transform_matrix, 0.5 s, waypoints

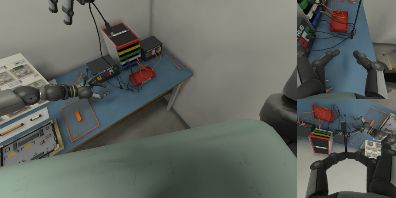R 511 76 533, 22 20 -95, -68 73 -1, 0, tips 0 -9 130, 23 88 140, 0 5 132, -23 88 140. L 514 177 128, 31 -76 -57, -92 -38 0, 34, tips 0 26 145, 23 -102 129, 0 -25 147, -23 -103 129. Base. Camera 118 -10 658, 47 -9 -88, -19 -98 0
right matrix: -0.694 -0.684 0.224 0.511 -0.654 0.729 0.201 0.076 -0.301 -0.006 -0.954 0.533; gripper: 0.000; thumb: 0.000 -0.009 0.130; index: 0.023 0.088 0.140; middle: 0.000 0.005 0.132; ring: -0.023 0.088 0.140
left matrix: 0.219 -0.923 0.315 0.514 -0.529 -0.384 -0.757 0.177 0.820 0.000 -0.572 0.128; gripper: 0.034; thumb: 0.000 0.026 0.145; index: 0.023 -0.102 0.129; middle: 0.000 -0.025 0.147; ring: -0.023 -0.103 0.129
base: 0.000 0.000 0.000

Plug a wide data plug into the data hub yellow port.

right matrix: -0.698 -0.678 0.232 0.512 -0.646 0.735 0.205 0.076 -0.310 -0.007 -0.951 0.549; thumb: 0.000 -0.006 0.127; middle: 0.000 -0.001 0.128; ring: -0.023 0.087 0.140
left matrix: 0.221 -0.923 0.317 0.514 -0.529 -0.386 -0.756 0.177 0.819 -0.001 -0.573 0.128; gripper: 0.033; thumb: 0.000 0.027 0.145; ring: -0.023 -0.102 0.130
